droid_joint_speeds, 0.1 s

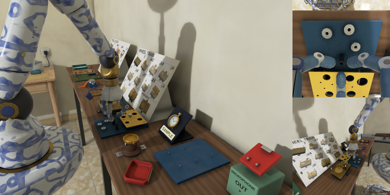R joints -3 17 21 129 -11 36 -28, 378 128 901, -1 -1 -100, 50 87 -1, 24, tips 0 -20 133, 17 10 133, -18 10 133. Torso joints 523. Base. Camera 189 -604 1303, 39 84 -38, 90 -43 -1

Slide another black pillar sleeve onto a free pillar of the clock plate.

[-0.05, 0.08, -0.04, 0.04, -0.07, -0.12, 0.08, 0.83, 0.000, 0.000, 0.000, 0.000, 0.000, 0.000, 0.000, 0.000, 0.000, 0.000, 0.000, 0.000, 0.00]
